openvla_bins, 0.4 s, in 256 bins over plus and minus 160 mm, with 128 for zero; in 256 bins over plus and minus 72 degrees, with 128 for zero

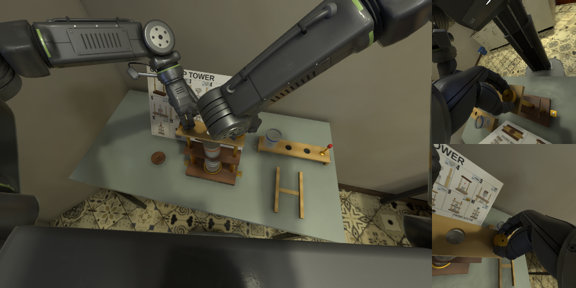R 61 -31 484, 0 51 86, 63 -67 39, 23, tips 13 20 105, 21 56 106, 5 57 106, -8 36 47, -18 35 43. L -89 -63 500, 1 50 87, -54 -73 43, 23, tips 12 -21 105, 20 -57 106, 5 -56 106, -9 -36 47, -18 -35 42. Base. Head 3 59. Camera 681, 0 -52 -85

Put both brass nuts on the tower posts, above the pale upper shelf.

127 128 128 127 86 57 112 128 125 128 127 135 127 128 134 127 128 128 130 128 127 130 127 128 128 128 86 56 108 128 132 128 127 123 127 128 122 128 128 128 130 128 129 130 128 128 128 128 128
